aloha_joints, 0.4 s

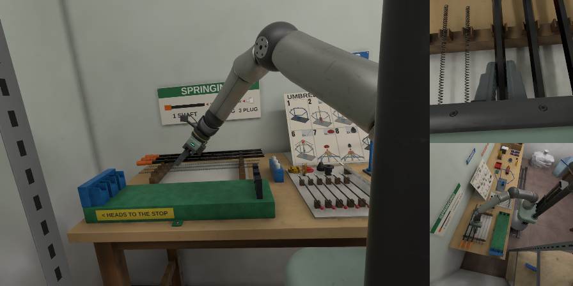R joints -36 52 0 71 57 44 85, 560 531 44, -2 70 -71, 100 4 1, 12. Torso joints 378. Camera -229 264 289, 96 15 -22, 13 -99 -9
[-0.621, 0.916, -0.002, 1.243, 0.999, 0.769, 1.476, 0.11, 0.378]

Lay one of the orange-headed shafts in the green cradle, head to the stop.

[-0.627, 0.891, -0.012, 1.237, 0.984, 0.789, 1.508, 0.00, 0.378]
